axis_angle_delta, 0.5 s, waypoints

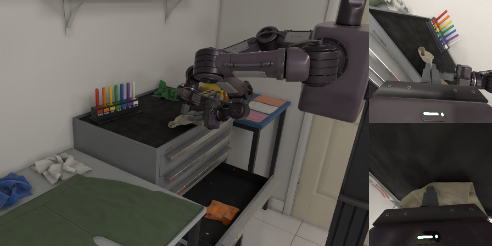R 639 -20 979, -11 53 -84, -35 -81 -47, 0. L 541 73 1036, 93 8 -36, 33 -62 71, 3. Base. Camera -101 1172 1545, 48 -79 -39, -84 -54 7

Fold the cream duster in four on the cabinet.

right position: 0.0 0.0 0.0; rotation: -0.33 0.36 -0.87 0.3
left position: 0.4 -2.8 1.9; rotation: 0.91 0.23 -0.36 20.4; gripper: 0.1
base: 0.0 0.0 0.0
